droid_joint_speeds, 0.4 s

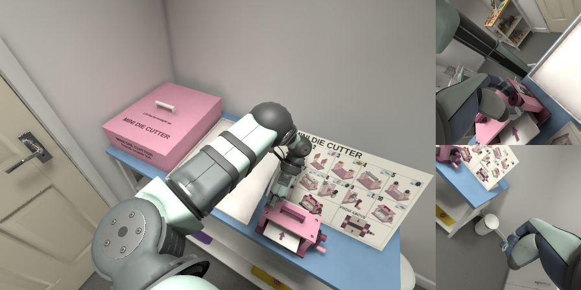R joints 148 23 -52 120 -48 -7 -61, 393 -413 242, -1 0 -100, 94 35 -1, 0, tips 18 37 68, 15 38 104, 5 37 62, -9 34 56. L joints 104 8 -12 64 -50 -70 -128, 469 242 123, 2 0 -100, 93 38 1, 35, tips 13 -16 105, 20 -63 106, 5 -63 105, -8 -34 53. Torso joints 839. Base. Head 54 46. Camera 103 63 754, 40 57 -72, 81 -58 0

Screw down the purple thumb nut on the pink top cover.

[0.00, 0.01, 0.00, -0.01, 0.00, -0.01, 0.00, 1.00, 0.000, 0.000, 0.000, 0.000, 0.000, 0.000, 0.000, 0.000, 0.000, 0.000, 0.000, 0.000, 0.34, 0.56, 0.25, 0.74, 0.51, 0.95, 0.85, 0.57, 0.000, 0.000, 0.000, 0.000, 0.000, 0.000, 0.000, 0.000, 0.000, 0.000, 0.000, 0.000, 0.000, 0.000, 0.000, 0.000, 0.00, 0.00]
